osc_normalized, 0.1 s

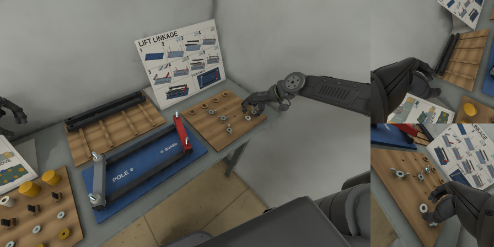R 474 -448 50, 0 0 -100, 82 57 0, 33, tips 13 16 105, 20 62 105, 5 61 105, -9 34 56, -18 33 50. L 516 288 224, 0 0 -100, -95 32 0, 27, tips 12 -19 105, 20 -59 105, 6 -59 106, -8 -34 55, -17 -32 50. Base. Head -20 50. Camera 125 -27 541, 60 -22 -77, -34 -94 0

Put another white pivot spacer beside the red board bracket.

[0.003, 0.006, -0.002, 0.000, 0.000, 0.000, 0.19, 0.000, 0.000, 0.000, 0.000, 0.000, 0.000, 0.000, 0.000, 0.000, 0.000, 0.000, 0.000, 0.000, 0.000, 0.000, 0.000, 0.000, 0.000, 0.000, 0.000, 0.000, 0.33, 0.000, 0.000, 0.000, 0.000, 0.000, 0.000, 0.000, 0.000, 0.000, 0.000, 0.000, 0.000, 0.000, 0.000, 0.000, 0.000, 0.000, 0.000, 0.000, 0.000]
